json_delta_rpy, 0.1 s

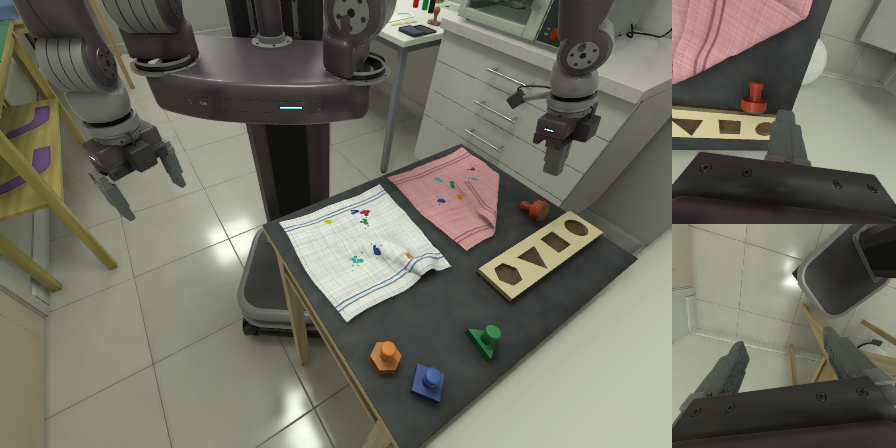R 299 -164 872, 1 0 -100, -87 50 -1, 94. L 172 591 880, 5 28 -96, -61 77 19, 0. Base. Camera 693 180 1256, -67 -2 -74, -5 100 2

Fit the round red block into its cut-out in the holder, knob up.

{"left": {"position": {"x": -4.8, "y": 3.8, "z": -4.3}, "rotation": {"roll": 2.7, "pitch": -3.2, "yaw": -1.3}}}
